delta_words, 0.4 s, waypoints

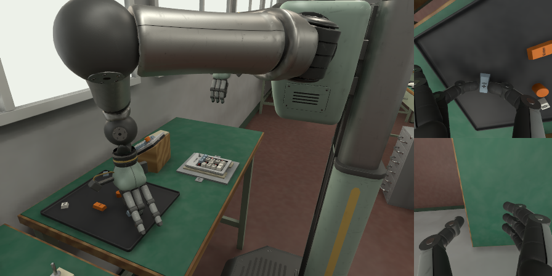R 75 307 1149, 1 100 0, -38 0 -92, 72, tips 0 -45 145, 23 44 147, 0 44 147, -23 44 147. L -188 468 537, 6 100 -8, -63 10 77, 14, tips 0 17 129, 23 -103 129, 0 -15 131, -23 -103 129. Base. Camera 479, 1 41 91, 100 -3 0

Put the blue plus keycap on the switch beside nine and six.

R right 0t500500500i500500500m500500499r500501501 L right 0 tipaway 0 close 14t500497500i500500500m500506499r500500500 B500500500
